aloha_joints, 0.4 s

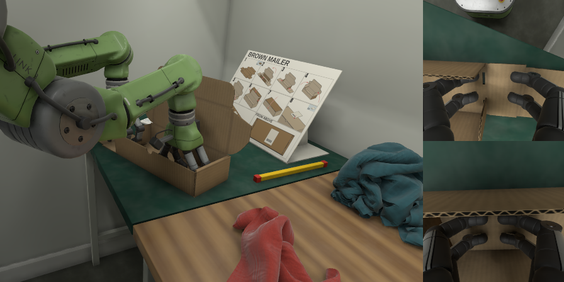R joints -17 -6 38 67 142 111 69, 502 -78 -1, 13 1 -99, -4 100 0, 12, tips 18 -15 126, 18 14 126, -18 17 130, -18 -17 131. L joints -5 -14 47 68 49 -125 -38, 465 142 17, 0 -9 -100, -4 100 -9, 44, tips 19 31 130, 18 -28 130, -18 -31 130, -18 31 131. Torso joints 745. Base. Camera 29 -555 371, 71 60 -38, 67 -74 9
[-0.088, -0.245, 0.813, 1.191, 0.852, -2.182, -0.661, 0.35, 0.019, 0.031, 0.130, 0.018, -0.028, 0.130, -0.018, -0.031, 0.130, -0.018, 0.031, 0.131, -0.293, -0.112, 0.656, 1.172, 2.483, 1.932, 1.198, 0.10, 0.018, -0.015, 0.126, 0.018, 0.014, 0.126, -0.018, 0.017, 0.130, -0.018, -0.017, 0.131, 0.745, 0.000, 0.000, 0.000]

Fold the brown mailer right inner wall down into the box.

[-0.046, -0.205, 0.904, 1.195, 1.019, -2.424, -0.537, 0.38, 0.019, 0.031, 0.130, 0.018, -0.032, 0.130, -0.018, -0.031, 0.130, -0.018, 0.031, 0.130, -0.292, -0.114, 0.628, 1.171, 2.507, 1.881, 1.226, 0.15, 0.018, -0.018, 0.130, 0.018, 0.018, 0.130, -0.018, 0.017, 0.130, -0.018, -0.017, 0.131, 0.747, 0.000, 0.000, 0.000]
